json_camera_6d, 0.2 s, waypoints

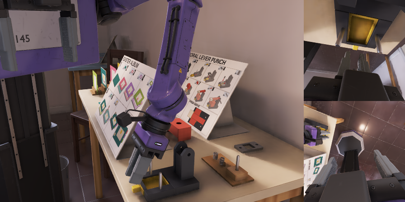R -176 -69 412, 1 95 30, -61 24 -75, 94. L -43 180 621, -38 92 13, 35 28 -89, 22. Base. Camera 1190, -1 -95 -30
{"right": {"position": [-0.176, -0.069, 0.412], "rotation": [0.791, 0.177, -0.585, -0.611, 0.243, -0.753], "gripper": 0.094}, "left": {"position": [-0.043, 0.180, 0.621], "rotation": [0.855, 0.291, 0.430, 0.355, 0.277, -0.893], "gripper": 0.022}, "base": [0.000, 0.000, 0.000]}

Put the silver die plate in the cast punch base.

{"right": {"position": [-0.176, -0.069, 0.412], "rotation": [0.791, 0.176, -0.585, -0.611, 0.243, -0.753], "gripper": 0.094}, "left": {"position": [-0.036, 0.163, 0.621], "rotation": [0.856, 0.288, 0.429, 0.355, 0.276, -0.893], "gripper": 0.062}, "base": [0.000, 0.000, 0.000]}
